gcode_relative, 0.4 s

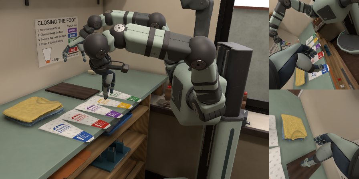R 591 -192 1028, 0 0 -100, 100 0 0, 79, tips 13 -6 104, 18 86 105, 3 86 105, -10 86 102. L 442 237 1024, 3 -3 -100, 28 96 -2, 39, tips 13 -14 105, 18 -65 106, 3 -65 106, -11 -66 102. Base. Camera 462 1020 1331, -13 -93 -35, -99 12 4

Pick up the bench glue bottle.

T1 G91 G1 X-8.3 Y-30.4 Z-8.2 A-0.1 B-0.7 C-1.5 S79.7
T2 G91 G1 X0.5 Y0.4 Z-0.3 A0.0 B0.0 C0.0 S39.6
M100 (base) -0.2 0.1 0.0
